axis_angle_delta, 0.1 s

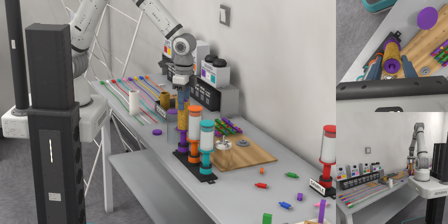R -54 -460 207, 1 0 -100, 97 -23 1, 42. Base. Camera -1940 -694 919, 92 14 -36, 15 -99 0

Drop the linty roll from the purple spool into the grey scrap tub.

position: 0.0 0.0 0.2; gripper: 4.1
base: 0.0 0.0 0.0
